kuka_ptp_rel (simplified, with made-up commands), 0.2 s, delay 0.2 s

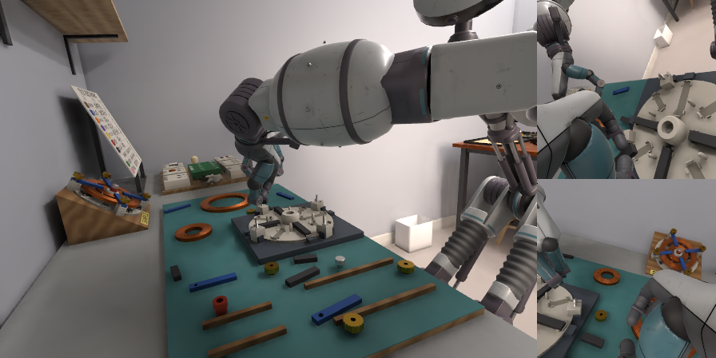R joints 140 69 -116 130 53 -48 85, 666 -207 88, 8 34 -94, 100 -5 6, 11, tips 24 36 133, 26 80 135, 9 54 92. L joints 123 33 -92 90 123 -63 -82, 742 -30 87, 23 -16 -96, 58 81 0, 1, tips 24 -43 133, 27 -72 135, 9 -56 79. Torso joints 364. Base. Camera 923 626 313, -30 -92 -25, -94 33 -9

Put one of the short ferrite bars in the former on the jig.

R: PTP_REL {A1 -0.02, A2 0.04, A3 -0.02, A4 -0.06, A5 0.04, A6 0.09, A7 -0.08}
R: GRIP(11.1)
L: PTP_REL {A1 -0.14, A2 -0.28, A3 0.16, A4 -0.09, A5 0.09, A6 -0.17, A7 -0.01}
L: GRIP(0.0)
